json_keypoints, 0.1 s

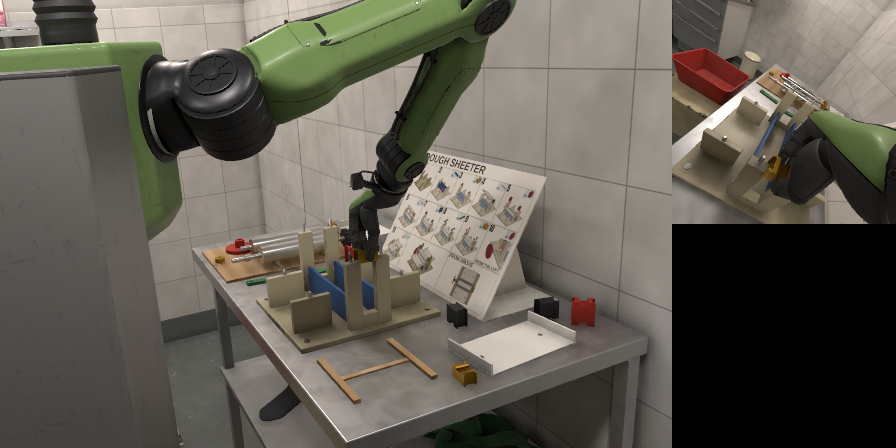R 436 -285 162, -1 4 -100, 85 53 1, 18, tips 15 30 124, 20 63 125, 4 64 125, -12 59 121. Base. Camera -626 -406 533, 95 16 -28, 14 -99 -6
{"arm": {"points": [437.2, -289.8, 281.8, 419.3, -294.9, 161.7, 451.8, -274.6, 162.1], "thumb": [14.9, 30.4, 123.9], "index": [20.5, 63.4, 125.4], "middle": [4.0, 64.0, 124.8], "ring": [-12.2, 58.7, 121.3]}, "base": [0.0, 0.0, 0.000]}

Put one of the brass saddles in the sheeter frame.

{"arm": {"points": [436.8, -289.7, 282.4, 425.0, -291.0, 162.4, 445.3, -278.4, 162.6], "thumb": [16.2, 45.8, 118.9], "index": [20.1, 51.5, 121.5], "middle": [4.2, 57.6, 122.3]}}
